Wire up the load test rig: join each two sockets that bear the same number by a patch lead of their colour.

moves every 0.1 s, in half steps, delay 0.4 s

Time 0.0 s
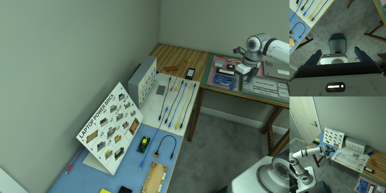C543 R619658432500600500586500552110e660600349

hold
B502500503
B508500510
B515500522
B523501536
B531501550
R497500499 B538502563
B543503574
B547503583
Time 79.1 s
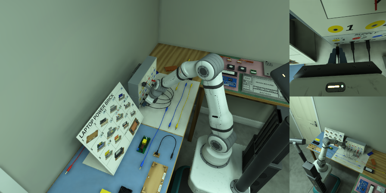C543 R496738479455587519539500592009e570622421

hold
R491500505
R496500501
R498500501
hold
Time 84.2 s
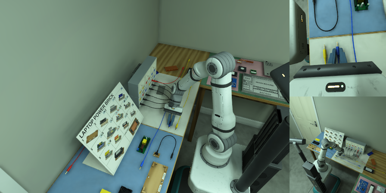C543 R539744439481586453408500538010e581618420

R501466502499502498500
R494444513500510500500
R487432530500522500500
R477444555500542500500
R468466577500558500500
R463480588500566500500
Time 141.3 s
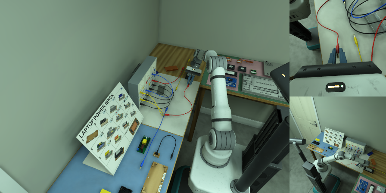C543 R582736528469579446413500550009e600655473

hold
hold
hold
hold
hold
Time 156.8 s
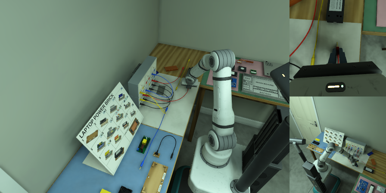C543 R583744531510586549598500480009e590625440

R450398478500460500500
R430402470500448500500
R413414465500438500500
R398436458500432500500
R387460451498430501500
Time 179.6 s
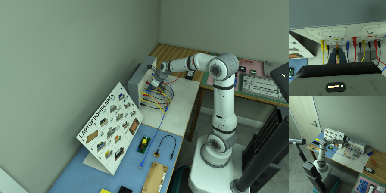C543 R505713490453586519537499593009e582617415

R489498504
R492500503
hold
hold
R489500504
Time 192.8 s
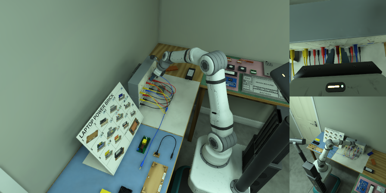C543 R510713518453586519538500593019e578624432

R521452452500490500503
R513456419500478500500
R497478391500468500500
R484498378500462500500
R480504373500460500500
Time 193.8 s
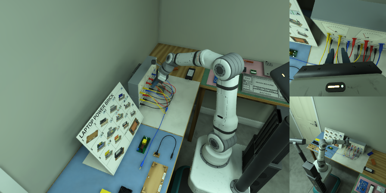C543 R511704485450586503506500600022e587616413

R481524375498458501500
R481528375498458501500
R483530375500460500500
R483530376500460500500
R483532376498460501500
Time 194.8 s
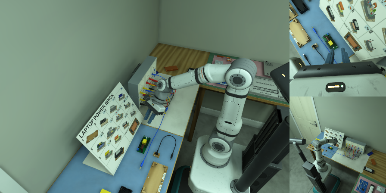C543 R502715418461587469437500578022e593613396

R483536387498464501500
R486542407498470501500
R491550439498480501500
R495554468500488500500
R497550486
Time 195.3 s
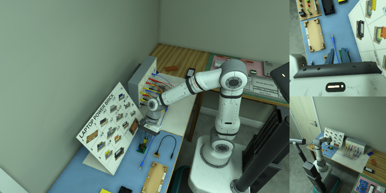C543 R498723386475587457413500549022e585614395

R498536494
hold
R500504500
hold
R500500500
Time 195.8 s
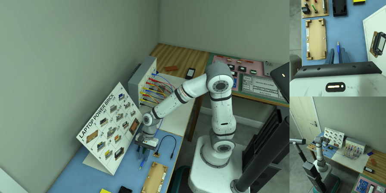C543 R497736374482587454407500537022e572616395

hold
hold
R496510495
R493522492
R493530492
R496528495
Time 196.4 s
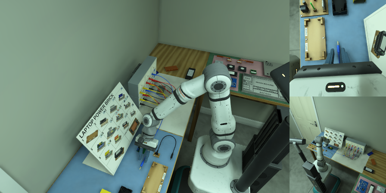C543 R497737374481587454407500537022e570617395

R499520498
R500512500
hold
hold
R500500500498500501477
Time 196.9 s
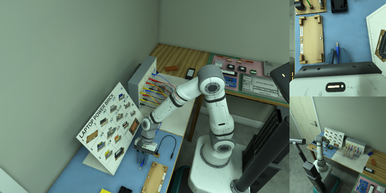C543 R495743372481587454407500538022e565619395

hold
hold
hold
hold
hold
hold
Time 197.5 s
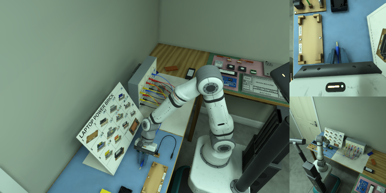C543 R495744372481586453407500538013e563619395

hold
R502484499
R502464499
R499440498500502500500
R499422496
R497410491500504500500
R495404485498506501500
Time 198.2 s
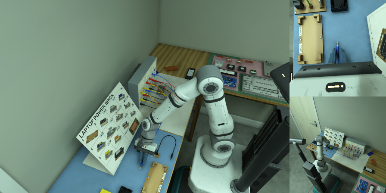C543 R496743372481586453407500538009e564619395

R493404479496508501500
R493404479494508502500
R492404477494508502500
R491404476494510502500
R491404476496510501500
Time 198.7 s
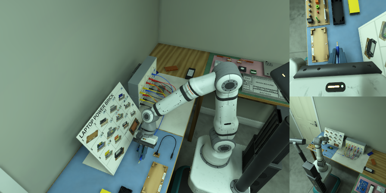C543 R495720370479586453409500541009e584614393

R492402477497508503500
R492402477495508504500
R493404481494510502500
R502408499496514501500
R514414521498516501500
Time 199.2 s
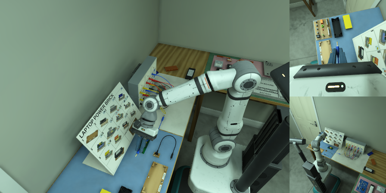C543 R493696364474584452412500548009e595613392

R534438554502518499500
R548464580505518496500
R553482596506518494500
R555488599508518493500
R555490599508518493500
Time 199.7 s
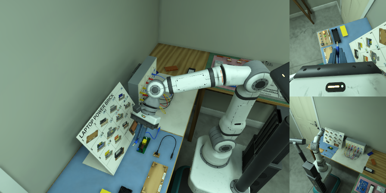C543 R493671363467582453418500558009e605613392

R557490599508518493500
R555490599508518493500
R555490599508518493500
R555490599505520492500
R555492599505520492500
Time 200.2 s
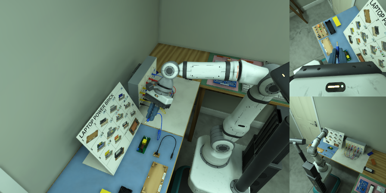C543 R506665387463585463429500571009e619614387

R555496599505518492500
R555500599504518494500
R552506596504518494500
R546510587502518495500
R534512566503514497500
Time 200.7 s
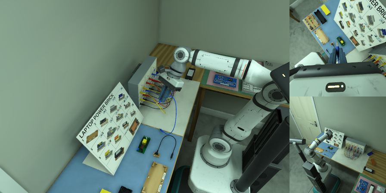C543 R522662416463589475444500583009e620616377

R523512545502508499500
R513508523502504499500
hold
hold
hold
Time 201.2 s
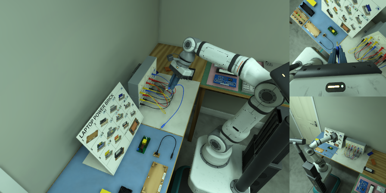C543 R534663437463591482457500590009e613615374

hold
R507504514500504500500
R515510531500506500500
R528518556500512500500
R537528574500516500500
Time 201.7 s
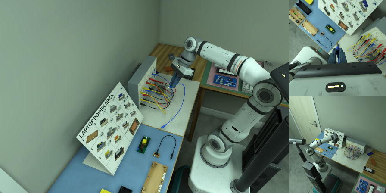C543 R535664439463591483458500591009e613615374

R546536587500520500500
R548542593500522500500
R550544592501522502500
R548544593501522502500
R549544595501522502500
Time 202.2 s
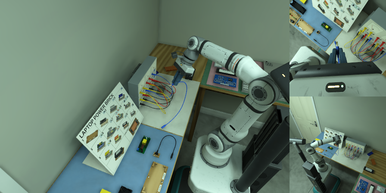C543 R542668452461591486467500594009e606614378

R549546595501522502500
R551544594501522502500
R551544594501522502500
R549544595501522502500
R549544595501522502500
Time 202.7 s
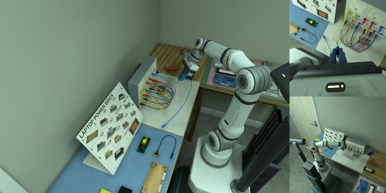C543 R553679474457590493484500599009e601612389

R549544595501522502500
R543544595501522502500
R520544597503524501500
R490542597503524503500
R447534583503522503500
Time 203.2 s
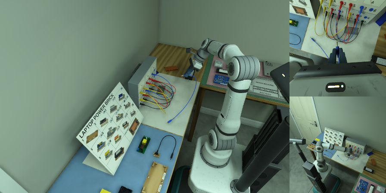C543 R566691499455589501504501600009e599614409

R410524569501520504500
R389516553501518504500
R387516547501516504500
R399524538503512503500
R413534531503508501500
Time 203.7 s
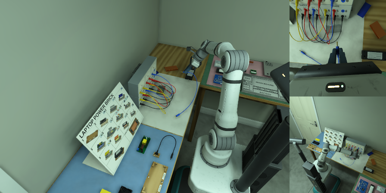C543 R568702524454588511524501597009e599620429

R434542524
R450552520501502502500
R459556517501502502500
R464560513
R466558512
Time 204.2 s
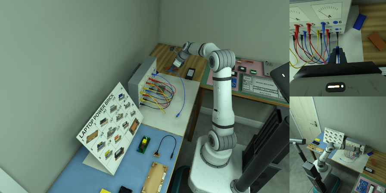C543 R541708535454587518536500593009e589625440

R472552510
R476532509
R481514507
R491504503
hold
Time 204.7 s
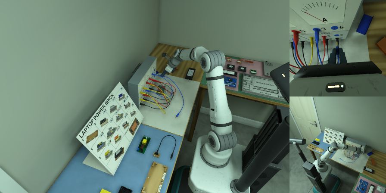C543 R530723540454587518538500593009e583632449

hold
hold
hold
R499498503
R495498504
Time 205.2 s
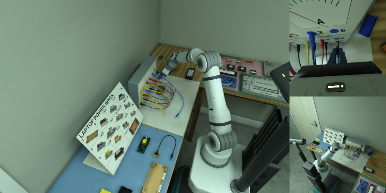C543 R526728541454587519538500593009e580635451

R493498505501498502500
R491498503
R491498503500500500500
R489500504
R489500504
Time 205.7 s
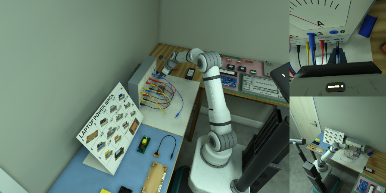C543 R526728542454587519538500593009e580635452

R491500503
R493500505
hold
hold
hold
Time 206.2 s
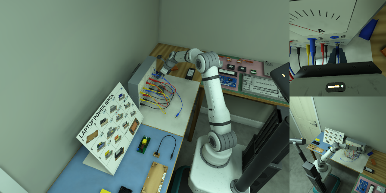C543 R523728543453586518537500593009e579636453

R489500506
R482500509
R478500510
R476500511
R480500509
R484500508
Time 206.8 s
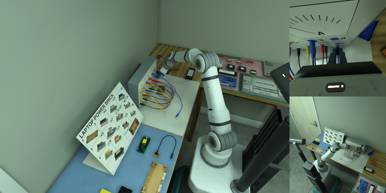C543 R522728543453587518537500593009e578637453

R489500506
R495500504
R497500503
hold
hold
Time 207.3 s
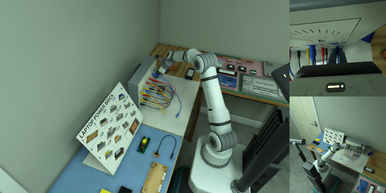C543 R520728544454587517537501593009e577638454

R500500500500500500500
hold
hold
hold
R500500500500500500510
hold
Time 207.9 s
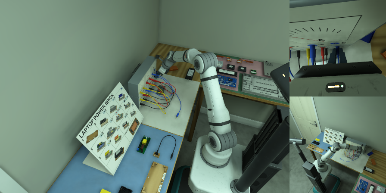C543 R520728544454587518537500593009e577638454

hold
hold
R502494499
R508480497501500502500
R519460493
R534438488
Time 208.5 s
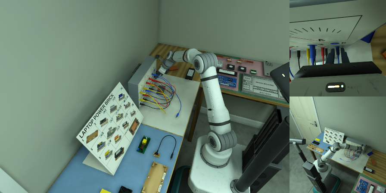C543 R520728544454587518537500593019e577638454

R545420477500498500503
R552412462500490500500
R550424439500478500500
R542462410499458498500
R535498390499442498500
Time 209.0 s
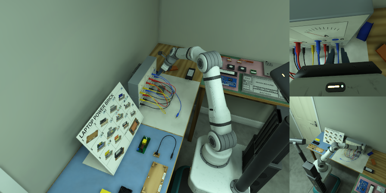C543 R525718542453586518537500593019e580634450

R532524382498436501500
R531534380498436501500
R531538380499436498500
R532540382499434498500
R532540382498434501500
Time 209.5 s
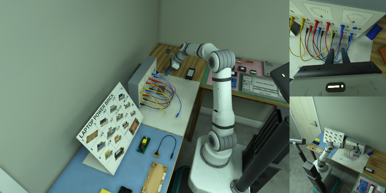C543 R538708517450586499498500600022e589622434

R534540382498434501500
R534538382499434498500
R533540386499438498500
R530542396500442500500
R526546414500452500500
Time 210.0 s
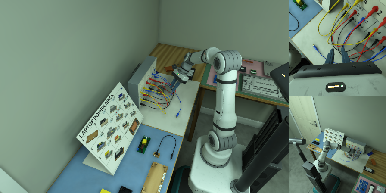C543 R546717490457586474448500586022e591619427

R518552445499468498500
R509556473497482499500
R503550490
R501536497500498500500
R501516497
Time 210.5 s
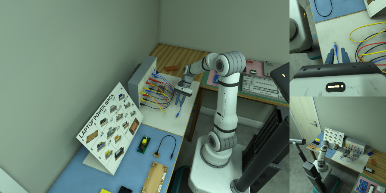C543 R554728463475587457413499550022e591617420

hold
R500500500
hold
hold
hold
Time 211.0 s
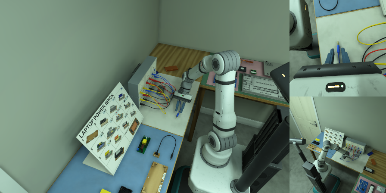C543 R555737461477586455411500545022e589619426

R496510495500502500500
R490522491500504500500
R491530493500504500500
R496530495
R499522498500502500500
R499512498500502500477
R500504500
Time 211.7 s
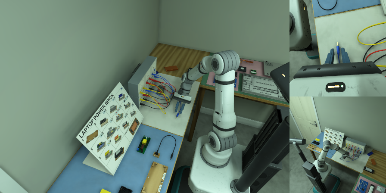C543 R554740460477586456412500547022e588620427

hold
hold
hold
hold
R501500497
